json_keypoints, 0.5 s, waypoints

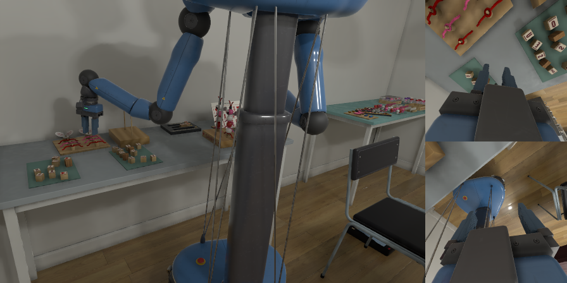R 220 -216 93, 0 0 -100, 0 -100 0, 94. L 247 627 122, 3 7 -100, -40 -91 -8, 32. Base. Camera -972 382 512, 91 -22 -34, -22 -97 6
{"right": {"points": [219.3, -215.9, 212.7, 219.5, -158.6, 92.9, 219.5, -272.6, 92.6]}, "left": {"points": [243.4, 618.6, 241.7, 236.9, 602.9, 120.0, 257.9, 650.5, 124.0]}, "base": [0.0, 0.0, 0.000]}

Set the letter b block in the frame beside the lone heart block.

{"right": {"points": [219.3, -215.7, 212.8, 219.5, -158.5, 92.9, 219.5, -272.5, 92.7]}, "left": {"points": [192.7, 751.0, 198.7, 187.1, 724.7, 78.9, 197.2, 775.9, 78.5]}, "base": [-0.1, 0.0, 0.000]}
